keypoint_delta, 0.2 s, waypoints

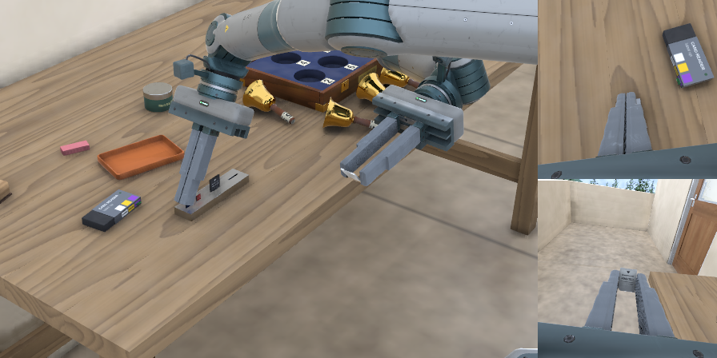R 118 641 1062, -67 21 -71, -73 1 68, 23. L -140 772 1202, -31 86 -40, -80 0 61, 0. Camera 808, 0 52 85, 100 1 0

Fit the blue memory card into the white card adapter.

R500500500483500515517500484 L501490499502500498495500504
